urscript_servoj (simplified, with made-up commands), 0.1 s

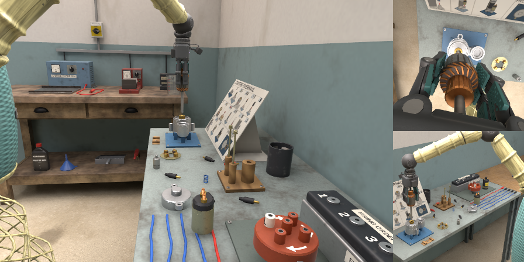R joints 139 7 31 82 -27 -66 67, 823 -34 270, 0 0 -100, -56 -83 0, 53. Torso joints 564. Base. Camera 242 -1065 392, 52 81 -29, 85 -53 3
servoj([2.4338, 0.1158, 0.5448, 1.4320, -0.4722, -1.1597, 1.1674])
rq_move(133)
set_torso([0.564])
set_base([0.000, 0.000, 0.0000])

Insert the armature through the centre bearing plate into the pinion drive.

servoj([2.4328, 0.1127, 0.5405, 1.4392, -0.4728, -1.1524, 1.1694])
rq_move(156)
set_base([0.000, 0.000, -0.0002])
